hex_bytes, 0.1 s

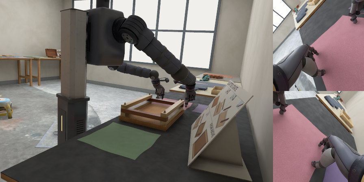R 398 345 1432, 0 100 0, 36 0 93, 42, tips 15 7 124, 15 84 125, 6 44 74, -10 40 66, -22 39 60. L 211 345 1529, 0 100 0, -57 0 -82, 41, tips 14 -9 125, 14 -86 125, 6 -43 72, -10 -41 64, -21 -39 58. Base. Camera 1160, 1 19 98, 100 -8 0

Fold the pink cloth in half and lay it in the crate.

800800800800800800BAA80083C8008017CA7FF8008007EC8017F67E68067FF7F3800800800800800800C277F77F17FA8008008008007FF7EA8008007EA8047F67EC800800800
